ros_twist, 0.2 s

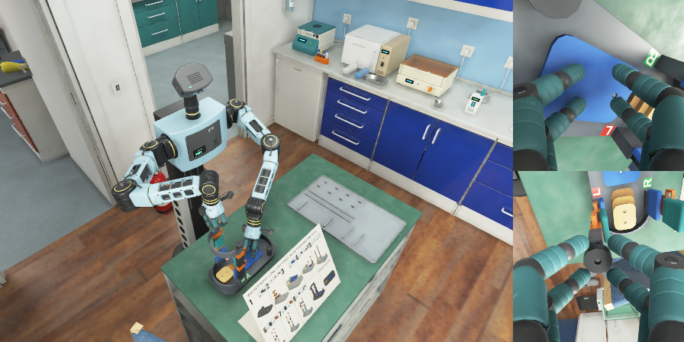R 466 -245 299, 0 0 -100, 99 -13 0, 16, tips 18 -16 131, 19 16 131, -19 16 131, -19 -16 131. L 537 -127 61, 24 -39 -89, 46 -76 45, 24, tips 19 20 132, 19 -20 131, -19 -20 131, -19 20 131. Base. Camera 1158 -712 1314, -52 53 -67, 71 70 -1

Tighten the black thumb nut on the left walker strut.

right_twist: {linear: {x: -0.001, y: 0.001, z: -0.003}, angular: {x: 0.01, y: 0.00, z: 1.99}}
right_gripper: {position: 0.008}
right_thumb: {thumb_x: 0.000, thumb_y: 0.000, thumb_z: 0.000}
right_index: {index_x: 0.000, index_y: 0.000, index_z: 0.000}
right_middle: {middle_x: 0.000, middle_y: -0.007, middle_z: 0.000}
right_ring: {ring_x: 0.000, ring_y: 0.000, ring_z: 0.000}
left_twist: {linear: {x: 0.000, y: 0.000, z: 0.000}, angular: {x: 0.00, y: 0.00, z: 0.00}}
left_gripper: {position: 0.034}
left_thumb: {thumb_x: 0.000, thumb_y: 0.000, thumb_z: 0.000}
left_index: {index_x: 0.000, index_y: 0.000, index_z: 0.000}
left_middle: {middle_x: 0.000, middle_y: 0.000, middle_z: 0.000}
left_ring: {ring_x: 0.000, ring_y: 0.000, ring_z: 0.000}
cmd_vel: {linear: {x: 0.000, y: 0.000}, angular: {z: 0.00}}
